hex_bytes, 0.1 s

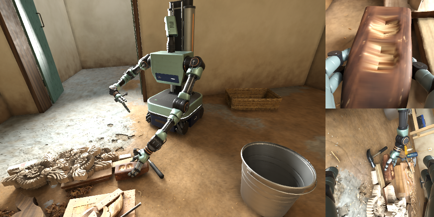R -332 548 1195, 61 39 -69, -3 -86 -52, 126, tips 0 -75 146, 12 74 147, -12 74 147. L -238 762 716, -71 65 -29, -29 10 95, 77, tips 0 48 146, 12 -45 147, -12 -46 147. Camera 805, -2 44 90, 100 5 0

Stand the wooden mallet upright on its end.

8008008018008008000008008008008008008008008008008867E575280080080081D800800800800800800800800800
